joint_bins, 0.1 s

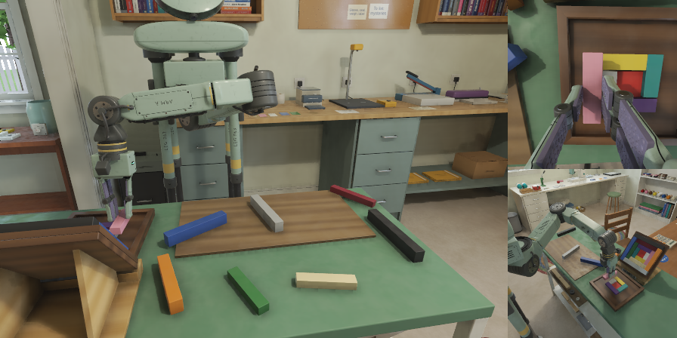R joints -34 107 86 123 82 83 -86, 612 -196 77, 16 -1 -99, -6 -100 0, 24. Torso joints 618. Camera 1313 30 450, -92 14 -37, 16 99 -1

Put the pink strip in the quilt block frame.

128 127 131 129 131 126 127 38 128
